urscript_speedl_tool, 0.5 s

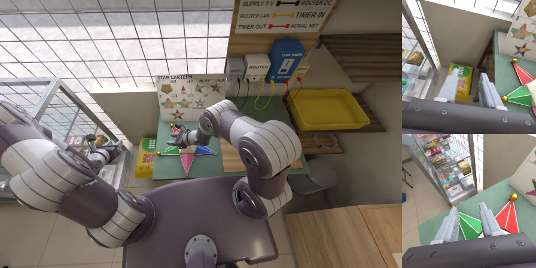R -161 749 404, -76 59 28, 34 -1 94, 40. L -416 686 347, -5 62 78, 100 0 7, 40. Base. Camera 886, 0 86 50, 100 0 0

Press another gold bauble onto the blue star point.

speedl(in_tool([-0.129, 0.184, -0.164, -0.45, -0.07, 0.33]), a=5) # right
rq_move(145) # right
speedl(in_tool([0.000, 0.000, 0.000, 0.00, 0.00, 0.00]), a=5) # left
rq_move(147) # left
set_base([0.000, 0.000, 0.000])
